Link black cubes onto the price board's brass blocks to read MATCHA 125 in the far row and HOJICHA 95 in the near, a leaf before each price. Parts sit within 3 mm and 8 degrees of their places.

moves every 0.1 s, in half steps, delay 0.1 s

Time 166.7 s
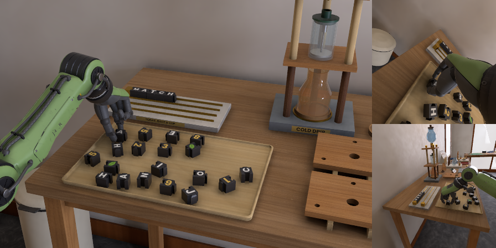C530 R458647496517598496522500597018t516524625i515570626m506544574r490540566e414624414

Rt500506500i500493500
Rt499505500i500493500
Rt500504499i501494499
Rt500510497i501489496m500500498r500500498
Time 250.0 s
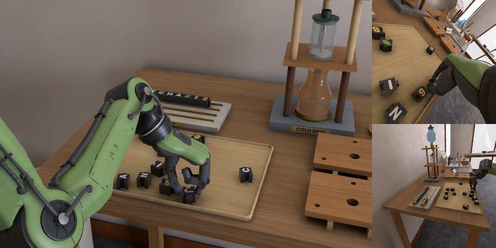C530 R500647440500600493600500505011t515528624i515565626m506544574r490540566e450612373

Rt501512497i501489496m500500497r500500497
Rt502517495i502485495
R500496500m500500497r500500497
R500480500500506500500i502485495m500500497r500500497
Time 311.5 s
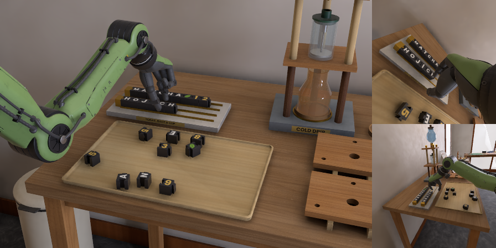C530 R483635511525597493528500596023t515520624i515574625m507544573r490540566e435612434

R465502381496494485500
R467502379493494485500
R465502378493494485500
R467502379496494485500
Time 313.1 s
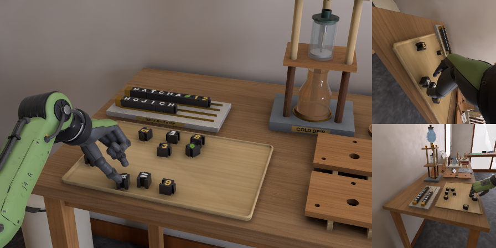C530 R466641449552585494511500599024t515520624i515574625m507543574r490540566e422619361

R501516506500498500500
R501524506
R499526504500498500500
R499522502500498500500t500505500i500495500
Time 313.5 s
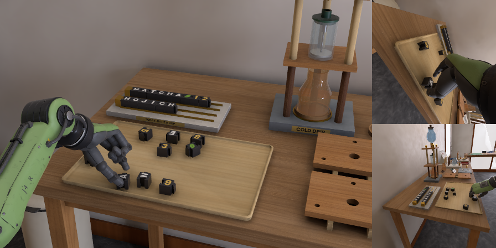C530 R466645450552585494510500599024t515520624i515574625m507543574r490540566e421620361

hold
Rt500505500
R500500500t500504500i500495500
Rt500504500i500495500
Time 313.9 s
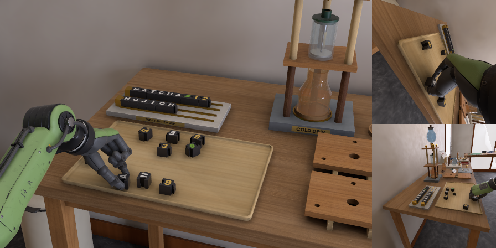C530 R466647450552585495509500600017t515525624i515569625m507543574r490540566e420620361

Rt500504500i500495500
Rt500501500i500499500
Rt500504499i501496499m500500499r500500498
R500494500m500500497r500500497
R500474500500502500500t500505499i500494499
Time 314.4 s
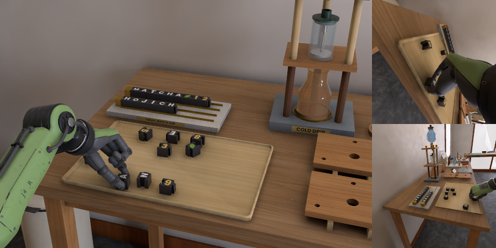C530 R466647450552585495510500600014t515526625i515567626m507543574r490540566e420620361

R499458514m500500497r500500497
R504464552500500500500m500500497r500501498
R510478589500494500500i501495499r500501498
R512490610500488500500
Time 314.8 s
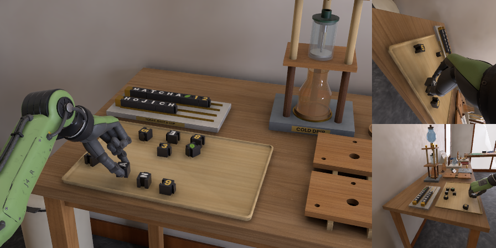C530 R467641454552585494510500599013t515527624i515566626m507544570r490540562e420622368

R508502607500486500500
R507516586500488500500
R504528560500492500500
R502536528503496500500
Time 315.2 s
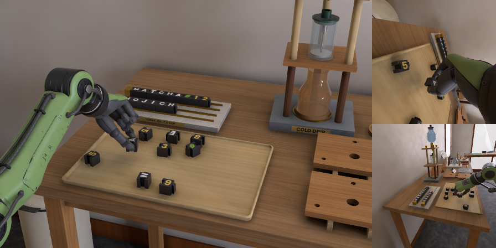C530 R469641476552585498502501600013t515527624i515566626m507544569r490541561e417627393

R500534507502502504500
R500518500501518518500
R503502502504536532500
R508500503508550540500
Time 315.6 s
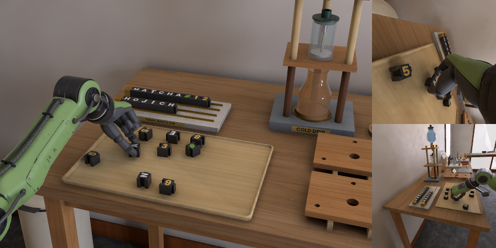C530 R469647480547588498505500600013t515527624i515566626m507544569r490541561e417627396

R509500501511560543500
R508500499515564541500
R507500497519564539500
R507502497524566535500
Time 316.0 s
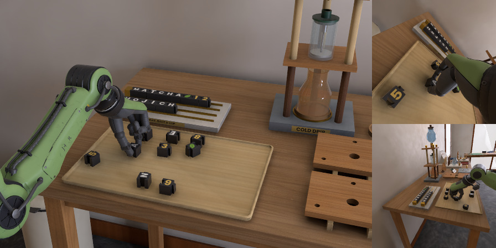C530 R470647480516598492545500589013t515527624i515566626m507544569r490541561e423625400

R506502495529564531500
R506502492533564529500
R504504491540560527500
R503506490547554524500
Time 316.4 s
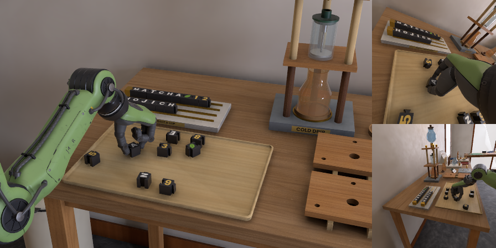C530 R470647480492599512582500558013t515527624i515566626m507544569r490541561e425625396

R500506490549548521500
R500506490547536517500t502505499
R500506493538524513500t501503499i500497499
R501504496521512505500t500501500i500499500
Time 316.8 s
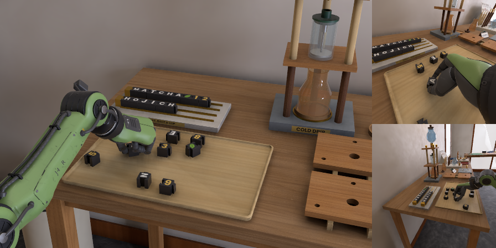C530 R470648479487586549596500526013t515527624i515566626m507544569r490541561e422625383

Rt499499500i500501500
Rt499498500i500503500
R499500502500500500500t499496500i500504500
Rt500496500i500504500
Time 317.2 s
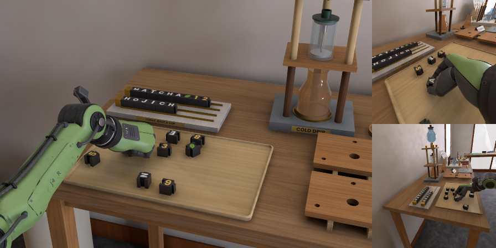C530 R470648479487581557598500522015t515525624i515567626m507544569r490541561e422625379

Rt500498500i500503500m500500502r500500502
Rm500500504r500499503
R500498500494498498500t500496500i500505500m500500504r500499504
R499498504479490495500m499500503
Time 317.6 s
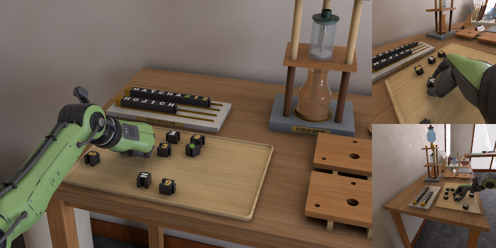C530 R470648479487581557598500522020t515522624i515571626m507543570r490541563e422625379

R499496509462476487500m499500502r500500502
R499494512450460481500
R497494510446448476500m500500501
R496494509451438472500
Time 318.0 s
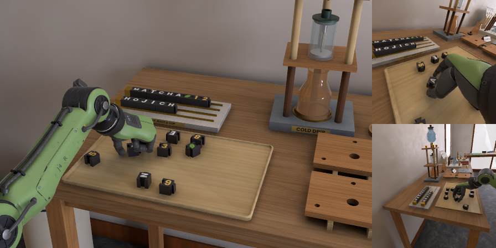C530 R470648480487593533592499538026t515518624i515576626m506543574r490540565e424625389

R494496508456430468500
R493498507464428464500
R491498506471426462500
R489500502476426458500
